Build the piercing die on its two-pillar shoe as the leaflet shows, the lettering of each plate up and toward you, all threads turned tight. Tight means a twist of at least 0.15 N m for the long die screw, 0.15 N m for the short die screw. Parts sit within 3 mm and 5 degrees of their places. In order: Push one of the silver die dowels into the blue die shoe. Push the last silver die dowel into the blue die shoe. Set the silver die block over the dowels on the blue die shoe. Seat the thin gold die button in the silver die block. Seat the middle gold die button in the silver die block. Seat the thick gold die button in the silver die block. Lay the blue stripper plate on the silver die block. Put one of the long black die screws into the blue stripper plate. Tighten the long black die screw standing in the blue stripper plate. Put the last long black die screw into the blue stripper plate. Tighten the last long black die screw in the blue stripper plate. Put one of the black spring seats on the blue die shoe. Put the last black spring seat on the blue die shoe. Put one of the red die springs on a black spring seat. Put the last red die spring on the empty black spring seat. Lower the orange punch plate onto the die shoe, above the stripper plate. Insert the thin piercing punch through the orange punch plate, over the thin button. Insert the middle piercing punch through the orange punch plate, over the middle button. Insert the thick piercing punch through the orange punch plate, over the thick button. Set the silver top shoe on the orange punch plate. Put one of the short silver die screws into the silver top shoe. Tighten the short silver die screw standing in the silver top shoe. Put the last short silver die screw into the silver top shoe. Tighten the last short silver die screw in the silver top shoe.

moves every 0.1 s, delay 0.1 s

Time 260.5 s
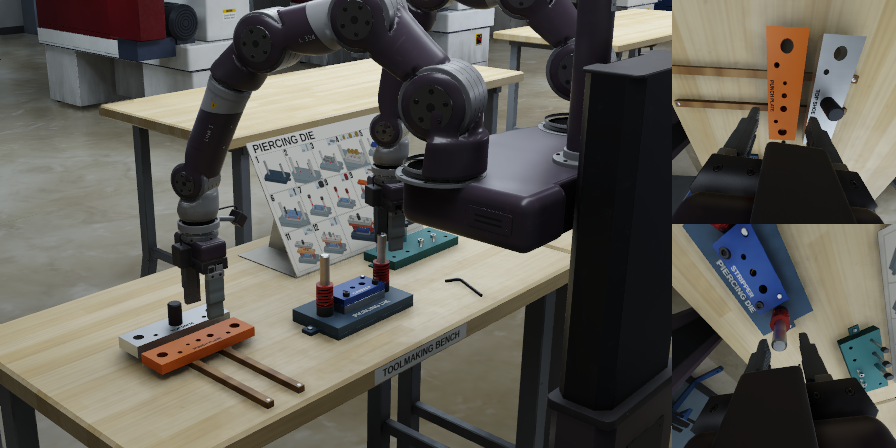C519 R523651663500600500457500590043e540529655 L440663606501600500436501577067e473544591

R535482539500521499500 L498517497500494501500
R530484543500523499500 L500508499
R524484546500524500500 L501503500
R518483548501523500500 L501501500500500501500
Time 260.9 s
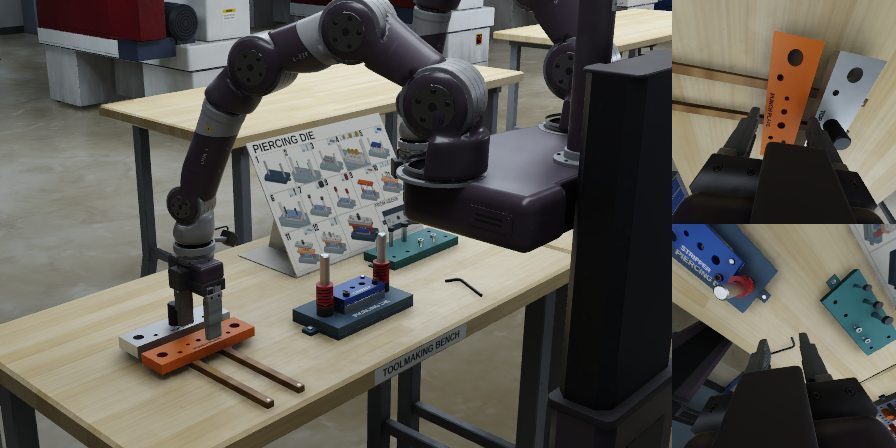C519 R535644678500600500482500598043e552521666 L438670604501600500429501571067e470552590

R512484550501521499500
R506487548500517499500
R502490544500513499500
R500496533501508500500
